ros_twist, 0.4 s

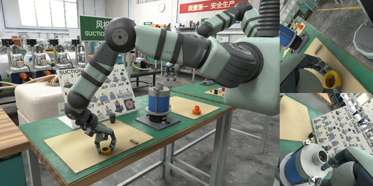R 457 -34 223, 0 1 -100, 80 60 1, 8, tips 10 24 104, 13 54 105, 5 37 58, -8 35 52. L 415 391 17, 0 0 -100, 4 100 0, 33, tips 13 -17 104, 20 -61 105, 5 -62 105, -8 -34 52. Base. Camera -165 769 416, 70 -67 -26, -69 -73 1

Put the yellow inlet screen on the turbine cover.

right_twist: {linear: {x: -0.021, y: -0.190, z: -0.128}, angular: {x: -0.03, y: -0.01, z: -0.19}}
right_gripper: {position: 0.009}
right_thumb: {thumb_x: 0.000, thumb_y: 0.000, thumb_z: 0.000}
right_index: {index_x: 0.000, index_y: 0.000, index_z: 0.000}
right_middle: {middle_x: 0.000, middle_y: 0.000, middle_z: 0.005}
right_ring: {ring_x: 0.000, ring_y: -0.001, ring_z: 0.004}
left_twist: {linear: {x: 0.016, y: -0.070, z: 0.082}, angular: {x: 0.00, y: 0.00, z: 0.00}}
left_gripper: {position: 0.018}
left_thumb: {thumb_x: -0.002, thumb_y: 0.014, thumb_z: 0.005}
left_index: {index_x: 0.001, index_y: -0.006, index_z: 0.002}
left_middle: {middle_x: 0.000, middle_y: -0.005, middle_z: 0.003}
left_ring: {ring_x: 0.000, ring_y: 0.000, ring_z: -0.006}
cmd_vel: {linear: {x: 0.000, y: 0.000}, angular: {z: 0.000}}
